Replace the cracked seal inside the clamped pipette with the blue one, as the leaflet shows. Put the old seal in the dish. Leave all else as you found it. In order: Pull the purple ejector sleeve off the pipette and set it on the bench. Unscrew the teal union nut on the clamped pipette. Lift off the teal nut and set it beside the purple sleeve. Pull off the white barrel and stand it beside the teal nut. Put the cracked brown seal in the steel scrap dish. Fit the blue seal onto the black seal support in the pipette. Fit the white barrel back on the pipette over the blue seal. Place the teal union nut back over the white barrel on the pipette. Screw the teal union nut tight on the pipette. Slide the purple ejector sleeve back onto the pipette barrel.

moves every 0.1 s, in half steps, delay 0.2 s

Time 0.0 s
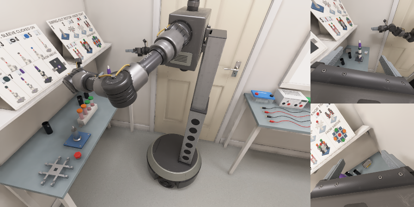C538 R455628600406516530534536587110e579646583 L418609463506520598597521490110e474577366

hold
B497500505
B488500518
R501498498 B477499536
L507496492 B466498553
R509492488 L513494488 B459498564
R507494492 B455497568
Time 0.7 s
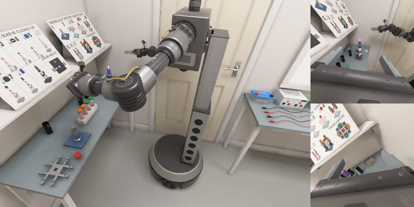C538 R452628587404517521526536590110e578646580 L428609448497520598598520499110e493577356

B455497568
L496500505 B458498564
B466498551
L496500505 B476499537
L494502504 B487500519
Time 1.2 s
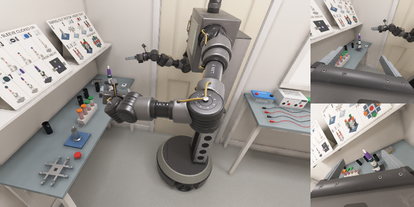C538 R457627550401516498503536593110e579646574 L467608408473520594595521523110e548577336

R492506503 B496500508
R493506508 L489504506 B502500510
R495504507 B503500521
R500500500 L500500500 B503500533
R505496493 B503500544
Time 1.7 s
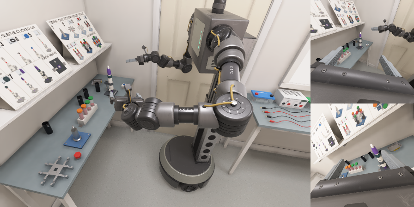C538 R455628545402516493500536593110e577646574 L471609404469520593594520527110e559577334

L509498493 B504500552
B505500559
B506500566
R496502500 L497500501 B507500572
B507500578
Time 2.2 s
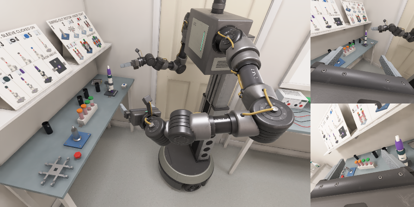C538 R445628515405516475482536591110e559646567 L488609380452520586587521544110e587577328

R503498497 B508500583
B507500584
B508500587
B508500587
B508500585
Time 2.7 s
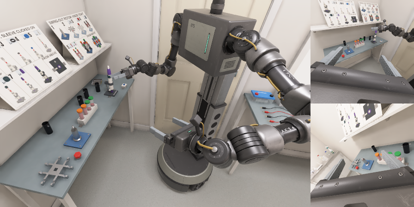C538 R440628468416516448456536582110e534646551 L520609351430520568571521567110e630577331

R500500500 B507500583
B507500580
B507500572
B506500567
B505500559
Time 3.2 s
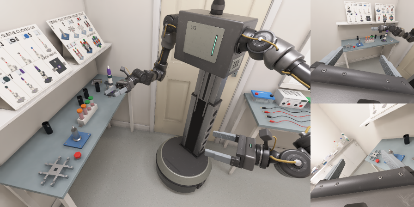C538 R449627423434516427435536567110e516646529 L558609334413520546549521585110e669577345

R497500503 B505500550
B504500541
L497500501 B503500531
R499500502 L496500500 B502500522
R499500504 B501500510
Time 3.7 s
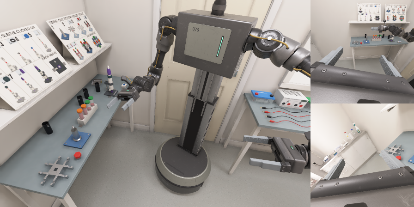C538 R460627397448516416424536554110e508646514 L584609328406520529533521592110e691577359

hold
hold
R499500502 L497498501
hold
L500500500
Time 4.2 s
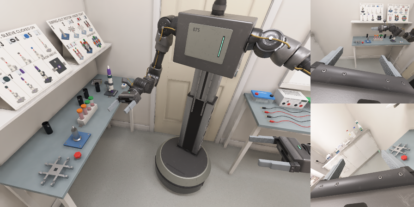C538 R461628396449516416423536553110e507646513 L585608328406520528532521592110e693577360

hold
hold
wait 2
R500498500
R501496498499496502500
R501492498497494501500e473492513
